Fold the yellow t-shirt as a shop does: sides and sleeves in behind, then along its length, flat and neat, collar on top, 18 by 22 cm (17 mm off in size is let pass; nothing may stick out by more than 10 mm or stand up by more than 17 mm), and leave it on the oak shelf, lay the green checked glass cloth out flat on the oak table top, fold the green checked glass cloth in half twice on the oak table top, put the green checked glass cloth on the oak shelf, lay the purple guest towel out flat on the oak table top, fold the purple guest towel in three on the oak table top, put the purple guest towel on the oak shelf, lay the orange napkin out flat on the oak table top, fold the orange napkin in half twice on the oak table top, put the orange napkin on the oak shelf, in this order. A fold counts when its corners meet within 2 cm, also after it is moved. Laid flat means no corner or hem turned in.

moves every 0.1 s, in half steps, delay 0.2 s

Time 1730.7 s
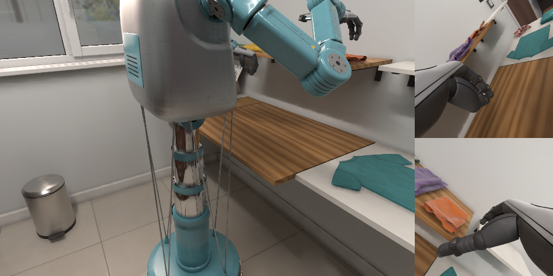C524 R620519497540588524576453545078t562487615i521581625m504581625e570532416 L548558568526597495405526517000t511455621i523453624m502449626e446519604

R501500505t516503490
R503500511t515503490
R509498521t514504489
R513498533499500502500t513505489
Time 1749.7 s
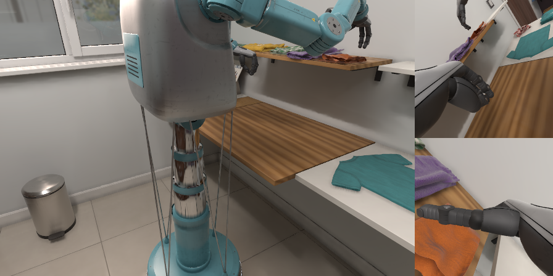C524 R646527525514599510579483558065t595496593i521576626m504576626e580511453 L548558568526597495405526517000t511455621i523453624m502449626e446519604

R499498506495492504500t475510502i500494500m500494500
R499498506497492505500t493509500i500496500m500496500
R501498505497490505500t498509500
R501498505495490504500t500509500
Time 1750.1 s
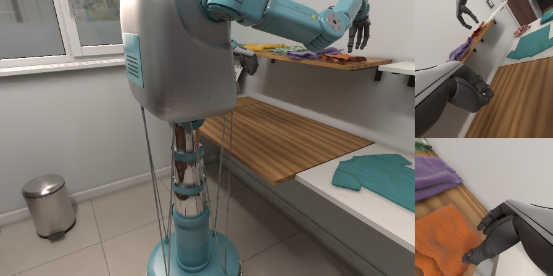C524 R646526526510599508577487563048t517500625i521562626m504565626e580508455 L548558568526597495405526517000t511455621i523453624m502449626e446519604

R499500506494490506500t500510500
R499500506494492506500t500512500
R500498504495492504500t500514500
R500498504495492504500t500516500
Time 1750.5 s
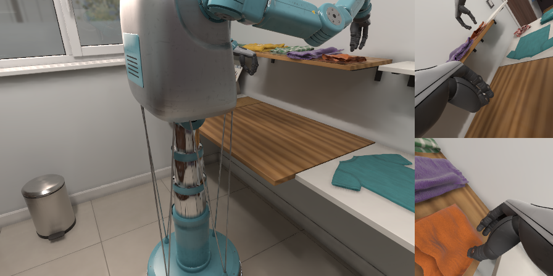C524 R646526527506600505572492569034t515511625i521560626m504561626e580504458 L548558568526597495405526517000t511455621i523453624m502449626e446519604

R500500504497492505500t500506499i499498499m500498499
R500504504498494503500t501514496i499492497m500495498
R499506502t500506500i500501500m500500499
R497506501499498502500t500508498i500498499m500499499
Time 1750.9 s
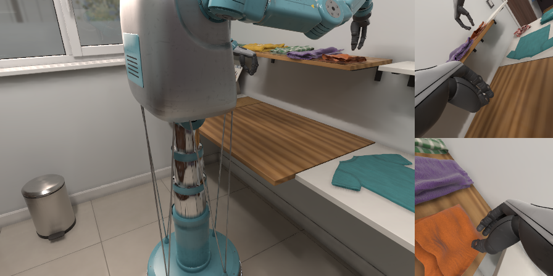C524 R646526528502600502568497573018t515527625i521560626m504561626e580499461 L548558568526597495405526517000t511455621i523453624m502449626e446519604

R498508499t501512496i500494498m500497499
R500508500499500502500t500499501i500502501m500501501
R498510499i500505502
R497508501t499493503
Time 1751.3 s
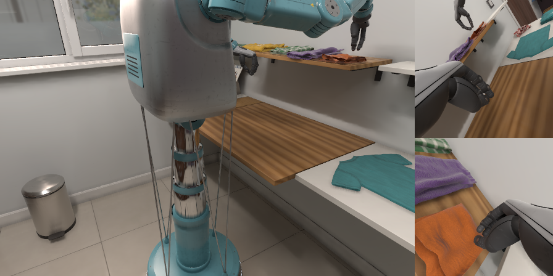C524 R645527528501600501567499574004t516538622i521555624m504558624e580499462 L548558568526597495405526517000t511455621i523453624m502449626e446519604

R498508499
R500504500498500499500i500501500m500501500
R500504500
hold
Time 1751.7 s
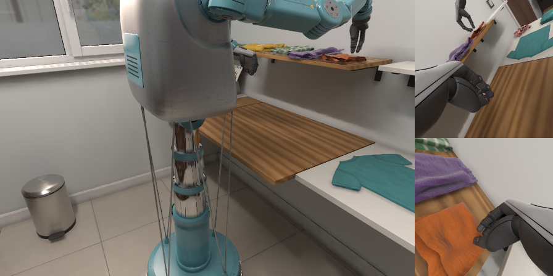C524 R645529528500600501567499574011t515533625i521560626m504560625e580500462 L548558568526597495405526517000t511455621i523453624m502449626e446519604

hold
hold
R501498498t500495500i500505500m500505500 L504498498t499504501i500499501m500499500
R499498497503498499500t500493500i500507500m500507500 L509494492499498497500t499513502i501491502m499491501
R499496495506494497500 L520488481499498495500t499524502i500480501m499484501
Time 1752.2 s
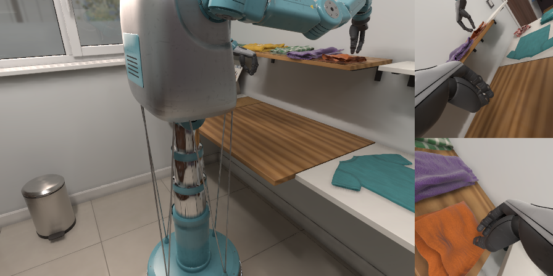C524 R645530528500600500567500574012t515533625i521561625m504561625e580500462 L548558568526597495405526517000t511455621i523453624m502449626e446519604

R499496490507492495500 L529482473500496493500t500523501i500479500m500482500
R500492488508490493500 L540476467499494490500t502515500i499483499m501486499
R498492487509490492500t500499500 L544474463499494490500t502506501i498491500m502492499
R498490487511490493500 L545474461500494488500t502501501
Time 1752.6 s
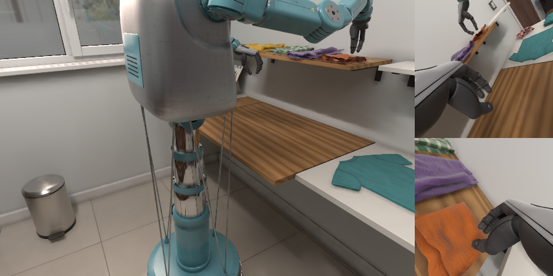C524 R645529527503600504564496576025t515527625i521567626m504568625e580503459 L552556565529596495406529515024t510475623i524437625m502434627e450523602

R498492487511488493500 L545474461500494488500t502500501
R496492486511488493500 L545472461498494487500t502499500
R496492486511488493500 L545472461498494487500t502499500m500500499
R496496486511486493500 L545474461500494488500
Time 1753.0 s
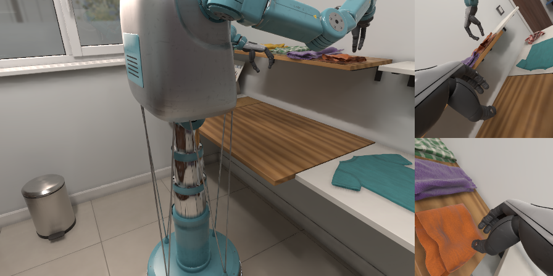C524 R644527525508599512557486581026t515526625i521567626m504568625e581509452 L562550557537593496408537511038t512481624i522428625m504427626e460529597

R496498484513486494500 L545474461500494488500
R496498484515486495500e499520465 L547472462499492486500t501499501
R496500484515484495500 L546474464500492484500m501500500
R496502484513484494500 L544474463500492484500
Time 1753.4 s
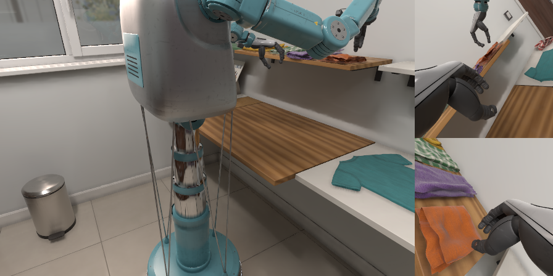C524 R644526522512597521548476584026t515526625i521567626m504568625e580514446 L572544549545589497411545506038t514480624i522428625m504427625e471535590

R493500484513484494500 L545474461499492486500
R493502484515484495500 L545474461501492487500
R496502484515484495500 L545474461501490487500e546506457
R496502484515484495500 L546476464499492486500
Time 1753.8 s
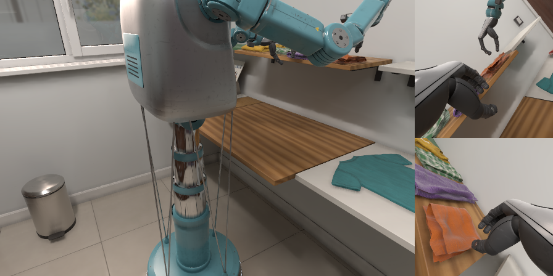C524 R643526519513594532537465586026t515526625i521567626m504568625e580518440 L583538541554584500416554501037t515479624i522428625m504427625e481539581

R496504484514486496500 L545478466499492486500
R495506485514486496500 L544486468501492487500
R495508485514486496500 L543494469502494489500
R495508488514486496500 L543502474501494491500
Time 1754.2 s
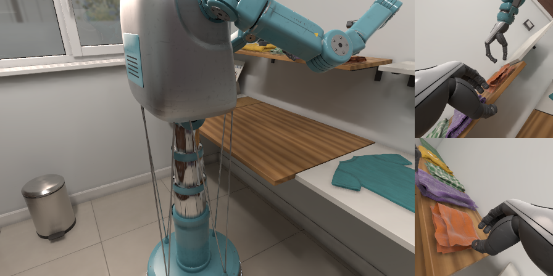C524 R642526516512589544526454585026t515526625i521567626m504568625e578521436 L593532533562578503422562496037t515479624i522428625m505427625e491540571

R494510490513486498500 L542506478501494491500
R494512490514486499500 L542508478501494491500
R494512487514486499500 L542508478501494491500
R494512487514488499500 L542508478502494492500e528488472
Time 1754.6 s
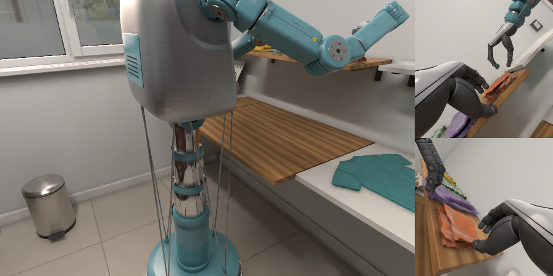C524 R640527514510584554516445582026t515526625i521567626m504568625e577524434 L603532527568573507427568492037t515479624i522428625m505427625e496541561

R495510488513488498500 L541508480502494492500e531478483
R496510491511488497500 L538508483500494493500e529476489
R497512494510490499500 L531510486500496493500e526476492
R497514498 L524514491e519482495
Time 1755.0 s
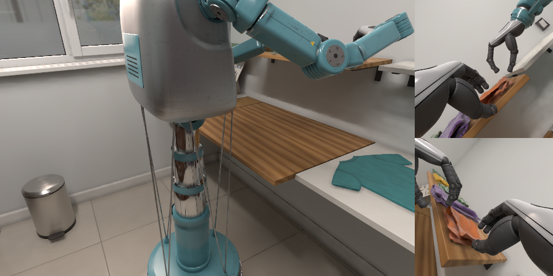C524 R639530512505577563507437577026t515526625i521567626m504568625e576526434 L612534523571569511432572490037t515479624i522428625m505427625e502539555

R496514502503498499500 L519514495e514486496
R498512503 L514516499e510490499
R500510504 L511512502e508490502
R501508503 L506510501e507490504
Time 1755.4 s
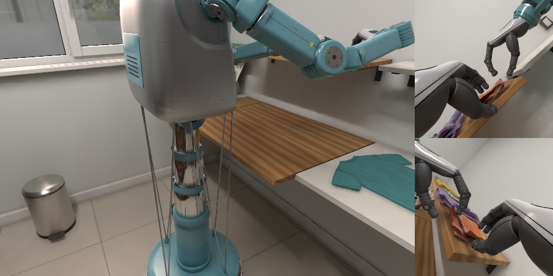C524 R638532511503574567503433574026t515526625i521567626m504568625e575527435 L618536521573567513434574489037t515479624i522428625m505427625e507535553

L504506500e506490506
Le504494505
hold
hold
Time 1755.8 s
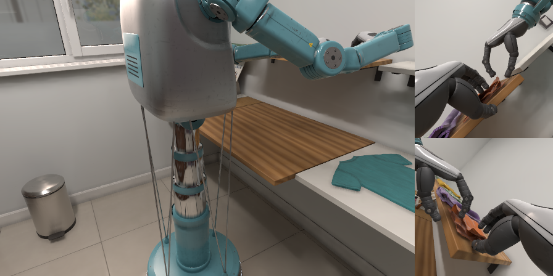C524 R638534512503574567503433574026t515526625i521567626m504568625e575527436 L619538521573567512434574489037t515479624i522428625m505427625e508533554

hold
hold
L500504500e505492507
L500508500e506490510
L499510502e504492509
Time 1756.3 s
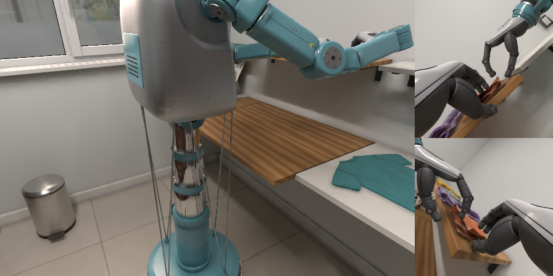C524 R638534512503574567503433574026t515526625i521567626m504568625e575527436 L620538521573567512434574489037t515479624i522428625m505427625e508533554

L498514499e501494505
L498516499e501494505
L500514500e502494504
L499512502e504494505
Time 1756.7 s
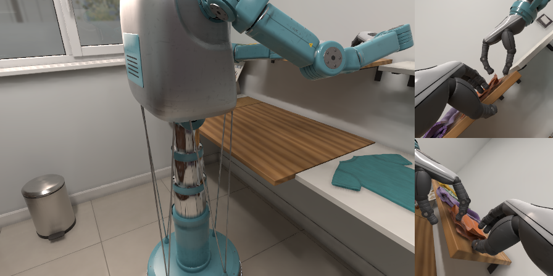C524 R638534512503574567503433574026t515526625i521567626m504568625e575527436 L619541521573567512434574489037t515479624i522428625m505427625e509531556

L499508502e503494506
L500506500e504492505
Li499500501e503494502
Lm499502500
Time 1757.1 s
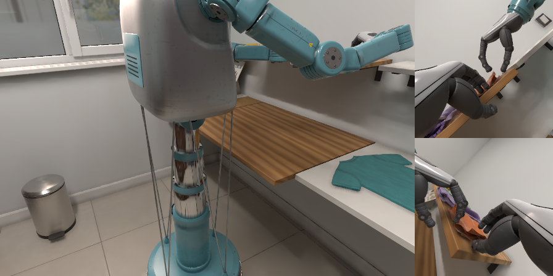C524 R638534512503574567503433574026t515526625i521567626m504568625e575527436 L619543521574567512434575489037t515479624i522427625m505426625e509529557

hold
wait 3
R501500503 Li500501499m500503499
R500500507
R499502509 Lm501503499
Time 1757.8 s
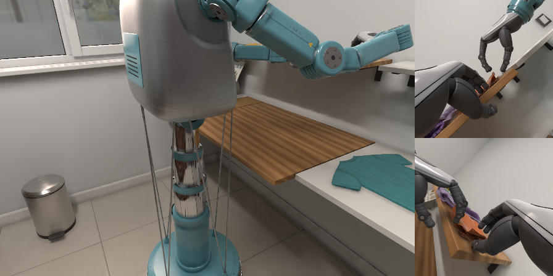C524 R638534512503574567503433574026t515526625i521567626m504568625e575527436 L619543521574567512434575489038t515479624i521427626m504426626e510529558

R500500512
R500500512
R500498512 Li501501500m500503500
R500498512
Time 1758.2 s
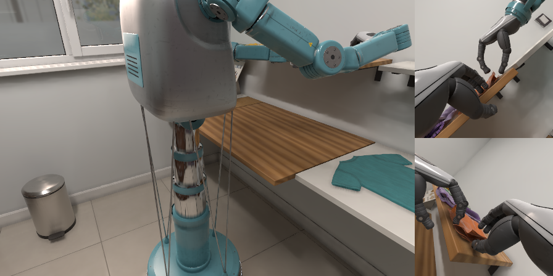C524 R638534514503574567503433574026t515526625i521567626m504568625e575527437 L619543521574567512434575489037t515479624i521427625m504426625e510529558

R499496513 Lm500504500
R500496512
R501496510 Lm500504499
R499498509
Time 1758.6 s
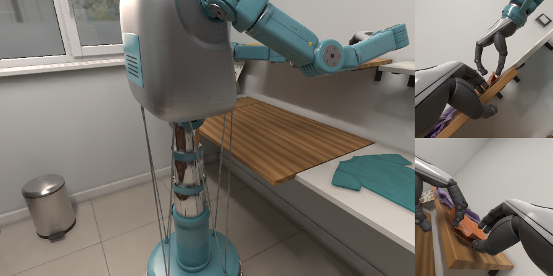C524 R638533516503574567503433574026t515526625i521567626m504568625e575526438 L619543521574567512434575489037t515479624i522427625m504427626e510529558

R499500506
R500500504 Li499502501
hold
hold
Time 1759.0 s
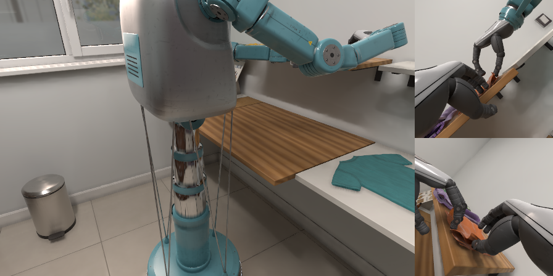C524 R638533518503574567503433574026t515526625i521567626m504568625e575526439 L619543521574567512434575489037t515479624i522427625m504427625e510529558

hold
R501502498t500504500i500497500m500497500 Li500501499
Rt500506500i500494500m500495500
R502504497
R500504496t500505500i500494500m500495500
R500504496t500505500i500494500m500495500
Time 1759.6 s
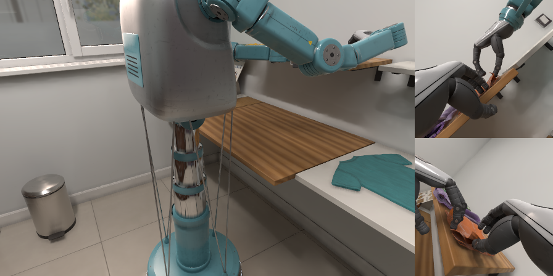C524 R638533518503574567503433574021t515529625i521565626m504565625e575525440 L619543521574566512434575489037t515479625i521427626m504427625e510529558

R500504496t500505500i500494500m500495500 Lm499504499
R500504496t500505500i500494500m500495500
R500504496t500505500i500494500m500495500
Rt500505500i500494500m500495500
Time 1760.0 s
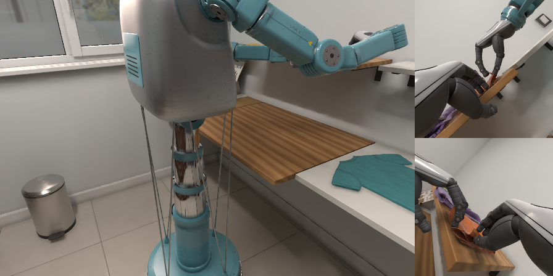C524 R638534517503574567503433574008t515535625i521558626m504559625e575526439 L619543521574566512434575489037t515479625i521427625m504427625e510529558

R502504497t500505500i500493499m500495500
Rt500507499i500494498m500495500 Lm501503499
R499502497t500508499i500494498m500494500
R499502497t500504498i500497499m500496499
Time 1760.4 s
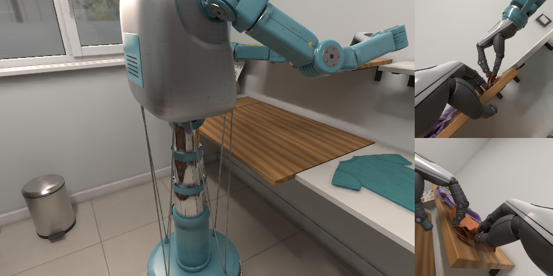C524 R638534516503574567503433574000t515538625i521553626m504554626e575526439 L619543521574566512434575489037t515479625i521427625m503427625e510529558

Rt501510497i499494498
Rt501513496i499492497m501496497
hold
hold
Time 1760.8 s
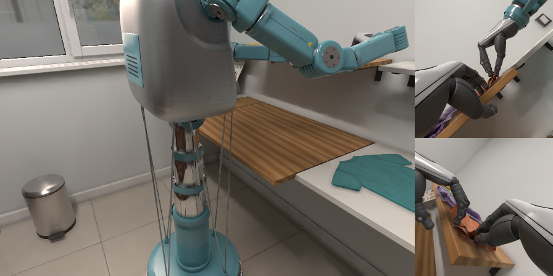C524 R638535515503574567503433574000t514537626i522550625m503551626e575527438 L619543521574567512434575489037t515479625i521427625m504427625e510529558

Li501500500
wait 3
Li499501500
R500498500 Lm500504500
R500496500
R498496499
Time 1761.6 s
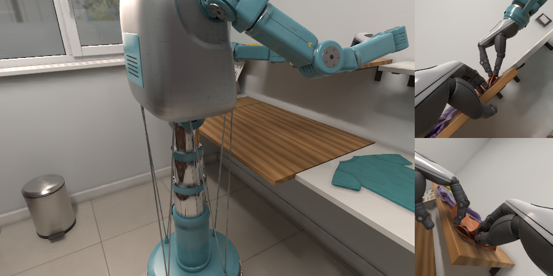C524 R638535515503574567503433574000t515539626i522551626m504551626e575527438 L619543521574567512434575489037t515479625i521427625m504427625e510529558

R498494499
R498494496
R496496495
R494498494
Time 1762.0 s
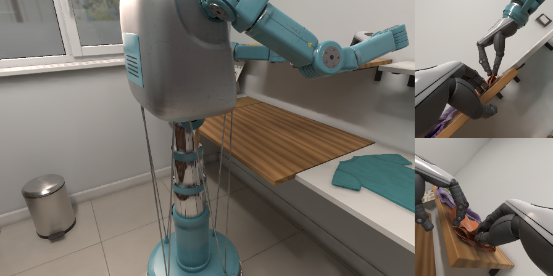C524 R637533515503574567503433574000t515539626i522551626m504551626e575527438 L619543521574566512434575489037t515479625i521427625m504427626e510529558

R493498496 Lm500503499
R493498496
R495500497
R496500495
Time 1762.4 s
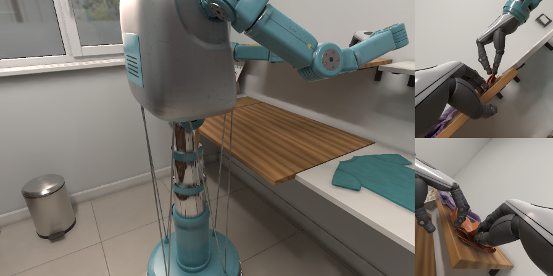C524 R636533514503574567503433574000t515539626i522551626m504551626e574528436 L619543521574566512434575489037t515479625i521427625m504427625e510529558

hold
hold
R500500500
hold
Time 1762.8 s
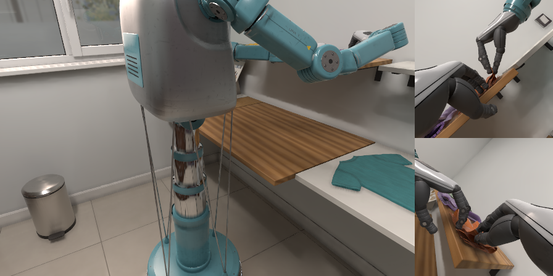C524 R635533513503574567503433574000t515539626i522551626m504551626e573529435 L619543521574566512434575489037t515479625i521427625m504427625e510529558

hold
Lm500491500
Lm500483501
Lm500482502
Lm500483500
Lm500489499
hold
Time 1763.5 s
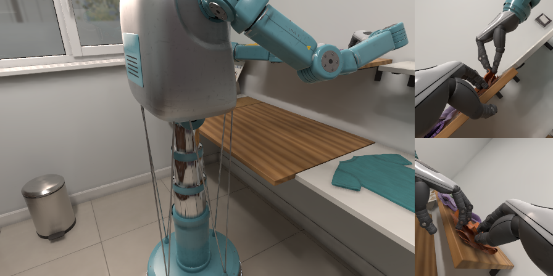C524 R635533513503574567503433574000t515539626i522551626m504551626e573529435 L619543521574567512434575489046t515479625i521427625m504410627e510529558

hold
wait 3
R499500502
R498500503
R497502505
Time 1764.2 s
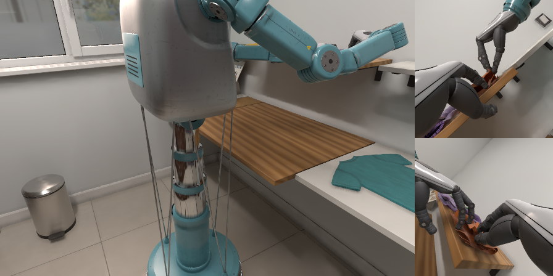C524 R635533513503574567503433574000t515539626i522551626m504551626e573529435 L619543521573567512434575489050t515479625i521427625m504402626e510529558

R496502507
R496500507
R497500505
R497500505
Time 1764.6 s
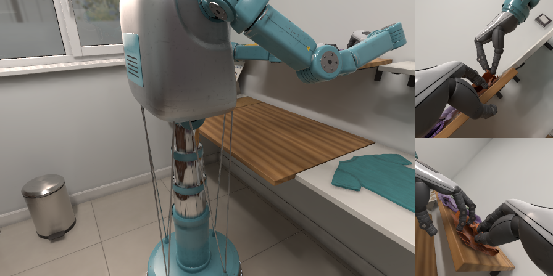C524 R634533515503574567503433574000t515539626i522551626m504551626e573530435 L619543521573567512434574489050t515479625i521427625m504402626e510529558

hold
R498502503
R499502502
hold
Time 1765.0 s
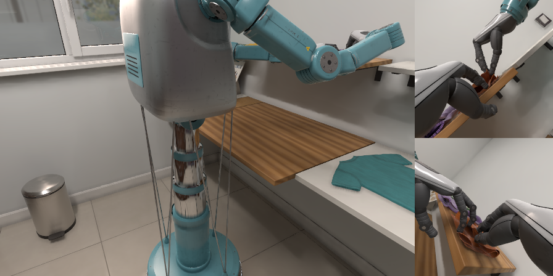C524 R634533515503574567503433574000t515539626i522551626m504551626e573530436 L619543521573567512434575489050t515479625i521427625m504402626e510529558

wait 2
L502500501e506490506
L500496500e508484509
L500492500e508486509
L497490501e505490507
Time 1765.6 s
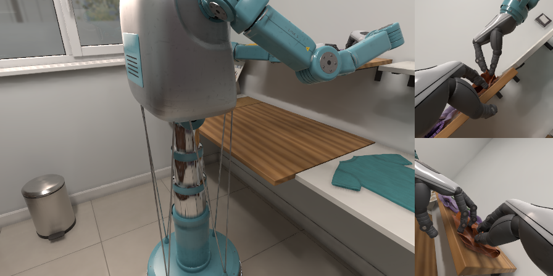C524 R633533516503574567503433574000t515539626i522551626m504551626e573530436 L619543521573567512434575489050t515479625i521427625m504402626e510528558

L494490499i501500500
L490488497
L489488496
L488488497
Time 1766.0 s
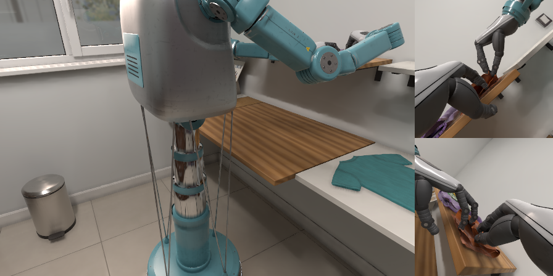C524 R633533516503574567503433574000t515539626i522551626m504551626e573530436 L619541521573567512434574489049t515479625i521428625m504402626e511526560

L487488499
L484486500
L483482502501500503500
L485480503
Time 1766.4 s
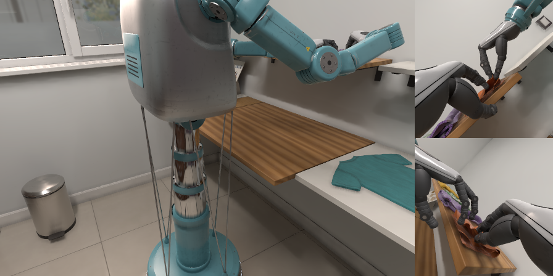C524 R633533516503574567503433574000t515539626i522551626m504551626e573530436 L616539520573567512434574489049t515479625i522428625m504402626e510526562

L485480505500500504500
L486480504
L486482504499500502500
L491488504
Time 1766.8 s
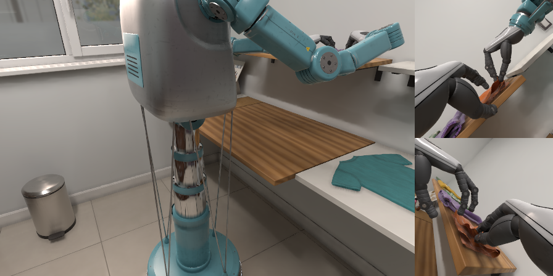C524 R633533516503574567503433574000t515539626i522551626m504551626e573530436 L612535521572568512432573489049t515479625i522428625m504402626e509525565

L496494502499498502500
L498498499
L499500497500500500500
L500500500
